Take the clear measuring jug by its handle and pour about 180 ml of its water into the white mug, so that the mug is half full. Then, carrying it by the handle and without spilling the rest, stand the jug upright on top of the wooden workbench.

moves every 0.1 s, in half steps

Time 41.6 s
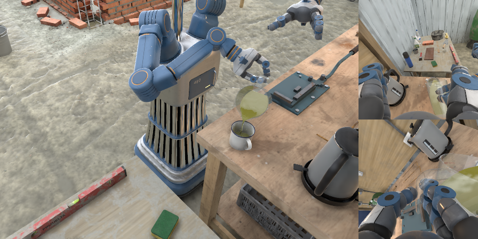C544 R581644462580539454445578472002t500487615i517510619m486514621e474654457 L596597459449530419420519557115t500572616i515429617m485429617e587567570

Rt498514491
Rt498514491
Rt498514491m497481488
Rt498514491
Rt498514491
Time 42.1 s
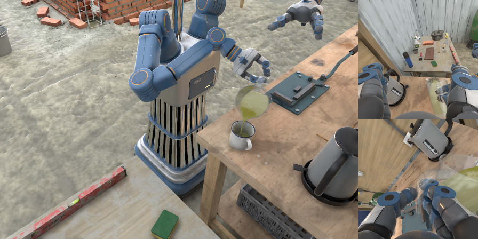C544 R581644462580539454445578472002t500487615i517510619m486513621e474654457 L596597459449530419420519557115t500572616i515429617m485429617e587567570

Rt498514491
Rt498514491i501472475
Rt498514491
Rt499514491
Rt499513491
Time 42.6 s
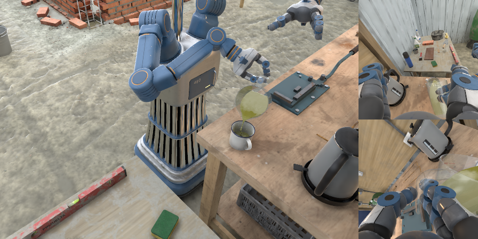C544 R581644462580539454445578472002t500487615i517510619m486513621e474654457 L596597459449530419420519557115t500572616i515429617m485429617e587567570

Rt499513491i501472476
Rt499513492
R498496501500500500500t499513492m496481488
Rt499513492
R496494500502500499500t499514492
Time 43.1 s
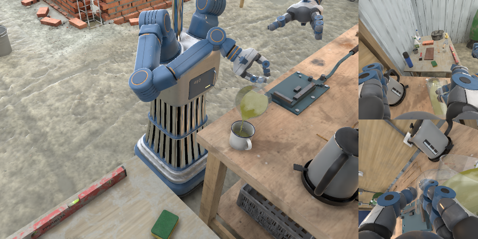C544 R581644461580539454445579472002t500487615i517510619m486513621e474654457 L596597459449530419420519557115t500572616i515429617m485429617e587567570

R495494498504500498500
R496492497503500496500
R496494497503500496500
R497494499
hold
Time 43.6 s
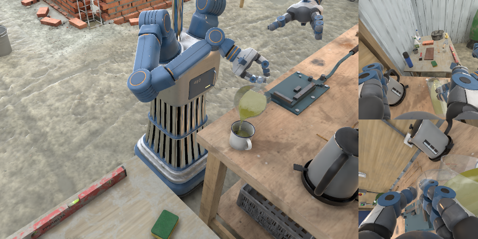C544 R581643461581539456447581474002t500487615i517510619m486513621e472655458 L596597459449530419420519557115t500572616i515429617m485429617e587567570

hold
hold
hold
hold
Rt499514491i500472477m496480488
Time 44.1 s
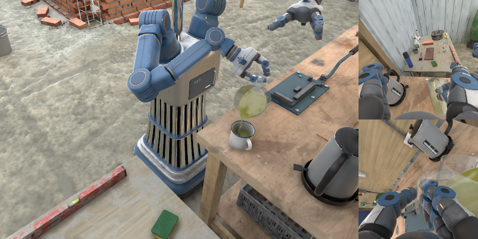C544 R581643461581539456447581474002t500487615i517510619m486513621e473655458 L596597459449530419420519557115t500572616i515429617m485429617e587567570

hold
hold
hold
hold
hold
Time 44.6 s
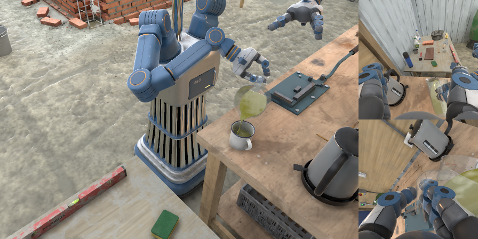C544 R581643461581539456447581474002t500487616i517510619m486513621e473655458 L596597459449530419420519557115t500572616i515429617m485429617e587567570

hold
hold
hold
hold
hold
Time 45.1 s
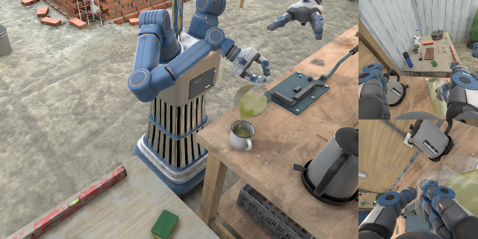C544 R581643461581539456447581474002t500487616i517510619m486513621e473655458 L596597459449530419420519557115t500572616i515429617m485429617e587567570

hold
R498496501502500499500
R497496499i499473477m496480487
R497496499503500501500
R497496499503502501500
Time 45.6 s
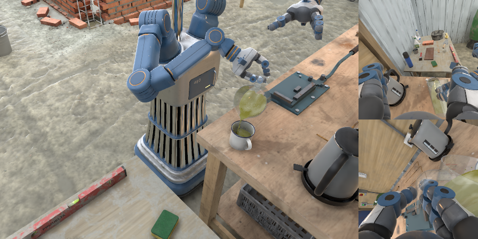C544 R580642460581539456447581476002t500487616i516510619m485513621e472655458 L596597459449530419420519557115t500572616i515429617m485429617e587567570

hold
R501498502500500500500
hold
R498496501
hold
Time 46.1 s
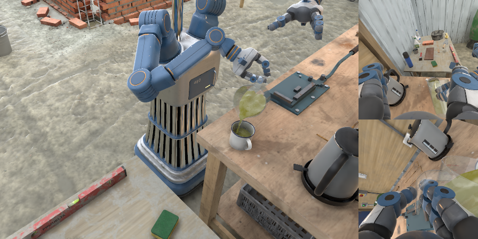C544 R581642460581540456447582477002t500487616i516510619m485513620e473655457 L596597459449530419420519557115t500572616i515429617m485429617e587567570

hold
R500500504496500502500
R502502508491500505500
R505504513486500508500
R507506517482498510500
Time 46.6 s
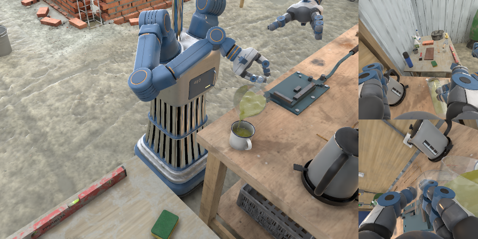C544 R581643461580539454445579472002t500487616i516510619m485513620e474653457 L596597459449530419420519557115t500572616i515429617m485429617e587567570

R509510520477498512500e526486497
R509510520474500514500e529484495
R510512522472500515500e531476494
R509512520472500515500
R508512519472500515500
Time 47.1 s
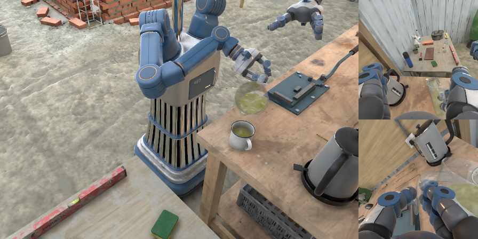C544 R584647467575537445436562455002t500486616i516511620m485512620e481648456 L596597459449530419420519557115t500572616i515429617m485429617e587567570

R508514519473498517500
R510516518473498517500
R510514518472500515500
R508514519472500515500
R508514519474498514500i500471476m498483489
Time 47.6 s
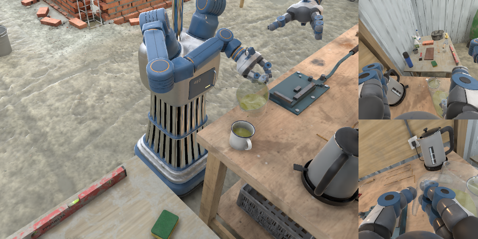C544 R587652471570533437429539441002t500486616i515512620m484511620e490641456 L596597459449530419420519557115t500572616i515429617m485429617e587567570

R508512519472498515500e533486502
R511510519471498514500
R511510519470496512500
R509510520470496512500t500515490m500485490
R509510520471496514500
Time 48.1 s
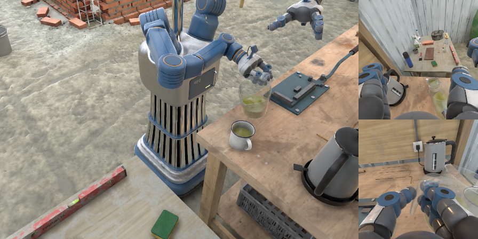C544 R590655476569523432428514432003t500486616i514512620m482509619e499637457 L596597459449530419420519557115t500572616i515429617m485429617e587567570

R509510520470496512500
R511512519470496512500i501470475m501487492
R518514515471494514500
R535516501473492513500i502469474m501489493
R551520486476488511500
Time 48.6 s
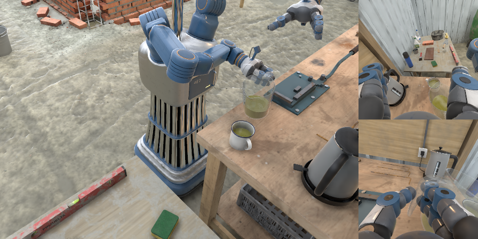C544 R595660480571513431432488428003t500485616i512513621m482507618e508634460 L596597459449530419420519557115t500572616i515429617m485429617e587567570

R560524467480484509500t500517489m502491494
R559524454483480507500e487498493
R547522445485478506500e474498489
R532522437486476508500e464492488
R513520436489478506500t499517489i504468473m503492495e453486485
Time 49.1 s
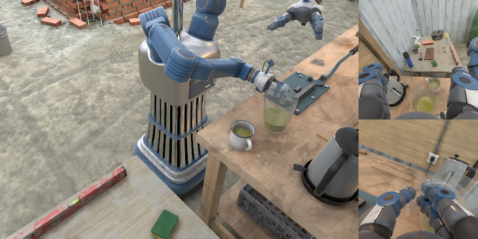C544 R609666467582508443446474420003t500485616i512513621m482507618e505632459 L596597459449530419420519557115t500572616i515429617m485429617e587567570

R496518438493480504500e448488485
R485512444494484501500e449490487
R479510452494488501500e456494490 Le499504498
R481510465496490502500t499517489i504468473m503493496e462500493
R485504476e473500496 Le500504500
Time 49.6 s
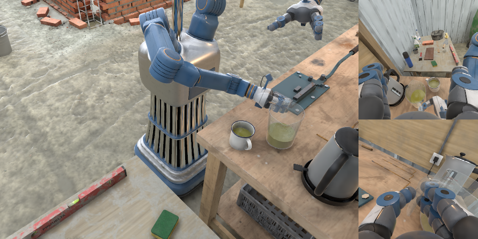C544 R606671453589507455459470414003t500485616i512513621m482507618e493632456 L596597459449530419420519557115t500572616i515429617m485429617e586568570

R492498489497498499500t499517489e485496497
R496496497t499518488i505468473e497496499 L499496503500500500500
Rt499518488m503493496
Rt499517489
Rt498518488m503494496
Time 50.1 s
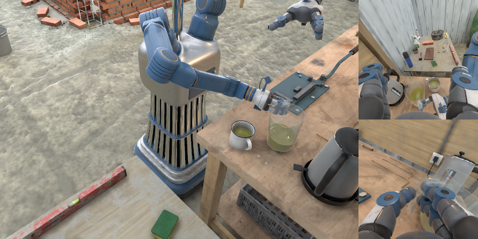C544 R605671451589507455459470414003t500485616i512513621m482507618e491631455 L596597459449530419420518557115t500572616i515429617m485429617e587567570

Rt498518488
Rt498518488
R501494502t498518488m503494497
Rt498518488
Rt498518488i505468473m504494497
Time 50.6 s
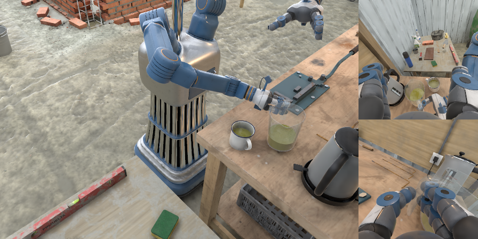C544 R605671451589507455459470414003t500485616i513513621m482508618e491631455 L596597459449530419420518557115t500572616i515429617m485429617e587567570

Rt498518488
Rt498518488
Rt498518488
Rt498518488m504495497
Rt498518488i505468473
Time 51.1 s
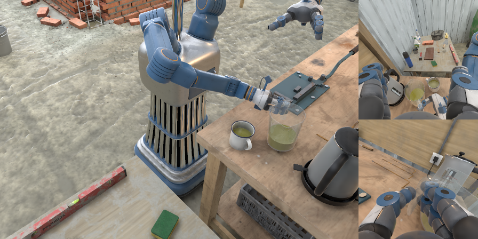C544 R605671451589507455459470414003t500485616i513513621m483508618e491631455 L596597459449530419420518557115t500572616i515429617m485429617e587567570

Rt498518488
Rt498518488
Rt498518488i506468473
Rt498518487
Rt497518487
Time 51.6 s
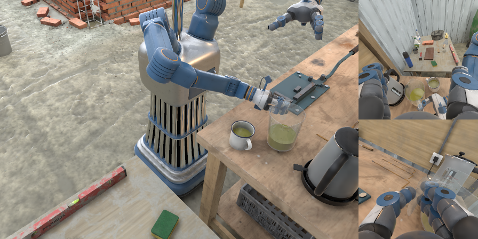C544 R605671451589507455459470414003t500485616i513513621m483508618e491631455 L596597459449530419420518557115t500572616i515429617m485429617e587567570

Rt497518487
Rt497518488
Rt497518488m504495497
Rt497518488
Rt497518488
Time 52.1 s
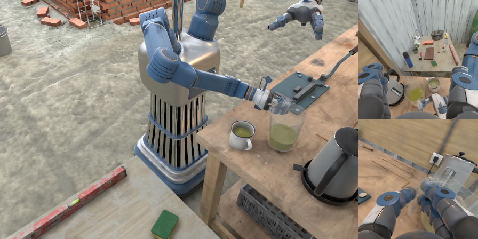C544 R605671451589507455459470414003t500485616i513513621m483508618e491631455 L596597459449530419420518557115t500572616i515429617m485429617e587567570

Rt497518488
Rt497518488
Rt497518488m504495498
Rt497518488
Rt497518488
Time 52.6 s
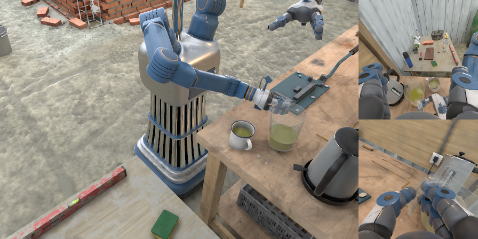C544 R605671451589507455459470414003t500485616i513513621m484509619e491631455 L596597459449530419420518557115t500572616i515429617m485429617e587567570

Rt497518488m504495497
Rt497518488
Rt497518487i506469473
Rt497518487
Rt497518487
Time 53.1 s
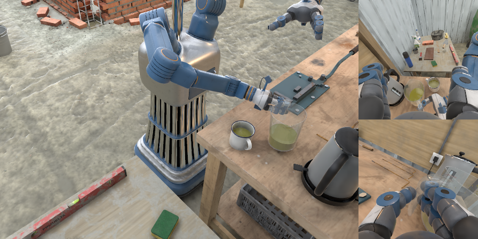C544 R605671451589507455459470414003t500485616i513513620m484509619e491631455 L596597459449530419420518557115t500572616i515429617m485429617e587567570

Rt497518488
Rt497518488
Rt497517488m503494497
Rt497518488i506469474
Rt497518488
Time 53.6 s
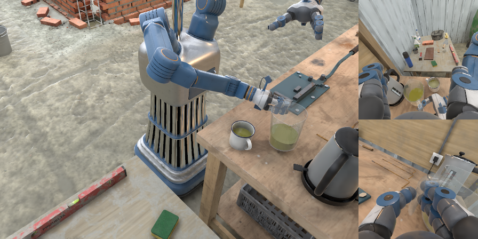C544 R605671451589507455459470414003t500485616i514513620m484509619e491631455 L596597459449530419420518557115t500572616i515429617m485429617e587567570

Rt497518488
Rt497518488
Rt497518488
Rt497518488
Rt497518488
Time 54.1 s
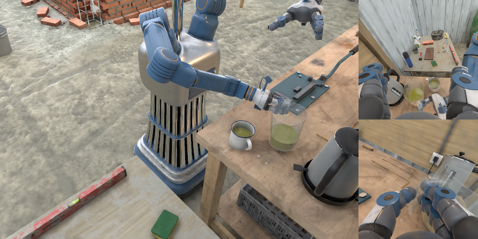C544 R605671451589507455459470414003t500485616i514513620m484509619e491631455 L596597459449530419420518557115t500572616i515429617m485429617e587567570

Rt497518488
Rt497518488
Rt497518488
Rt497518488
Rt497518488
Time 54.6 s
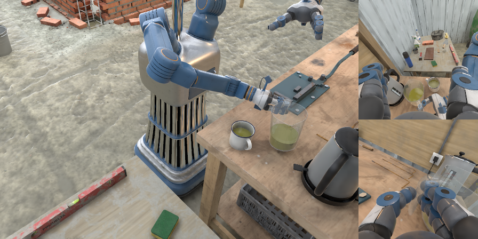C544 R605671451589507455459470414003t500485616i514513620m484509619e491631455 L596597459449530419420518557115t500572616i515429617m485429617e587567570

Rt497518488
Rt497518488
Rt496518488
Rt496518488i507469474
Rt496518488
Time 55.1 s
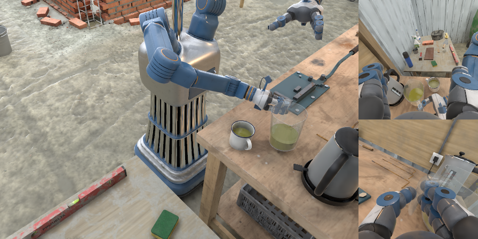C544 R605671451589507455459470414003t500485616i514513620m484509619e491631455 L596597459449530419420518557115t500572616i515429617m485429617e587567570

Rt496518488
Rt496518488
Rt496518488
Rt496518488m502494497
Rt496518488
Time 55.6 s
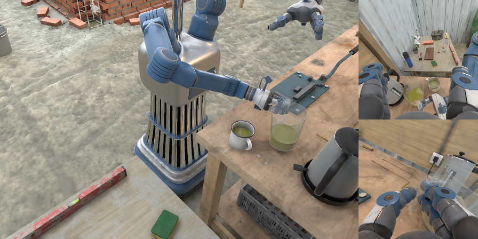C544 R605671451589507455459470414003t500485616i514513620m484509619e491631455 L596597459449530419420518557115t500572616i515429617m485429617e587567570

Rt496518488
Rt496518488
Rt496518488
Rt496518488
Rt496518488
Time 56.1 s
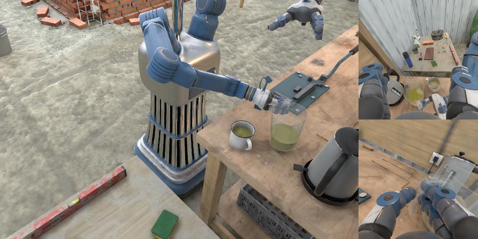C544 R605671451589507455459470414003t500485616i514513620m484509619e491631455 L596597459449530419420518557115t500572616i515429617m485429617e587567570

Rt496518488
Rt496518488
Rt496518488
Rt496518488
Rt496518488
